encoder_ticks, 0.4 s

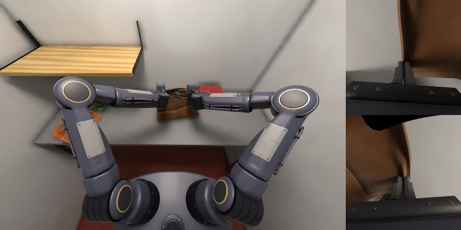R joints 19 44 45 106 -134 43 14, 636 -96 968, 88 13 -47, 47 -1 88, 5. L joints 2 46 34 101 -124 57 16, 638 78 968, 87 10 -48, -48 0 -88, 3. Torso joints 461. Base. Head 0 52. Camera 49 0 1468, 61 0 -79, 0 -100 0
2262,2551,2555,3257,523,2532,2212,5,2067,2572,2431,3200,640,2696,2225,3,461,0,0,2048,2048,2640

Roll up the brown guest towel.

2252,2465,2564,3184,622,2437,2118,7,2021,2523,2441,3113,704,2697,2133,6,461,0,0,2048,2049,2639
